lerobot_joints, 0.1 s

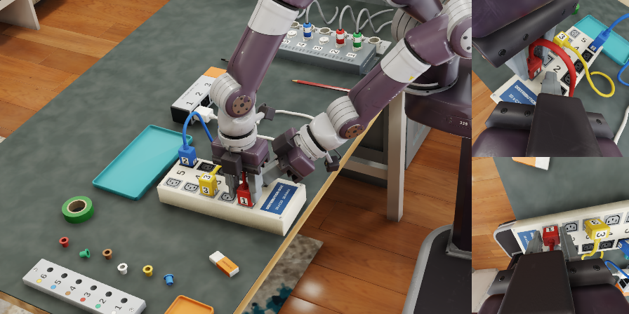R joints 42 30 21 93 0 36 -36, 368 -461 78, 0 0 -100, -10 -100 0, 36. L joints -70 66 7 64 24 -14 -19, 323 -459 63, 38 -74 -56, -89 -46 1, 0. Torso joints 581. Camera 1371 26 1077, -69 -34 -63, -36 93 -11
{"right_j1.pos": 41.5, "right_j2.pos": 29.6, "right_j3.pos": 20.5, "right_j4.pos": 93.4, "right_j5.pos": 0.1, "right_j6.pos": 36.3, "right_j7.pos": -36.0, "right_grip.pos": 38, "left_j1.pos": -69.6, "left_j2.pos": 65.8, "left_j3.pos": 7.5, "left_j4.pos": 63.8, "left_j5.pos": 23.5, "left_j6.pos": -14.0, "left_j7.pos": -18.6, "left_grip.pos": 0, "t1.pos": 581.1}

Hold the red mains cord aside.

{"right_j1.pos": 41.6, "right_j2.pos": 28.8, "right_j3.pos": 19.9, "right_j4.pos": 93.4, "right_j5.pos": 0.2, "right_j6.pos": 37.8, "right_j7.pos": -36.2, "right_grip.pos": 47, "left_j1.pos": -69.6, "left_j2.pos": 69.2, "left_j3.pos": 5.6, "left_j4.pos": 62.5, "left_j5.pos": 28.1, "left_j6.pos": -11.2, "left_j7.pos": -23.2, "left_grip.pos": 0, "t1.pos": 579.9}
